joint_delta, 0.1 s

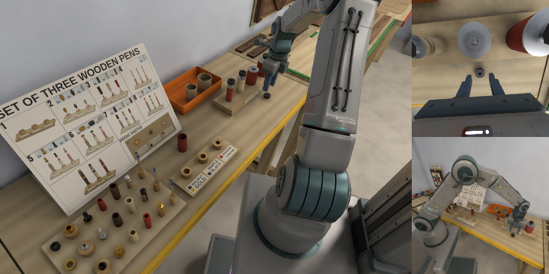R joints 90 40 12 93 -10 48 -48, 142 -551 918, 0 -1 -100, -44 -90 1, 39. Torso joints 524. Base. Camera 216 312 1495, 12 -67 -73, -97 -23 5

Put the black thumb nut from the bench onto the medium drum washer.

R499512495510497479501500 B500500500
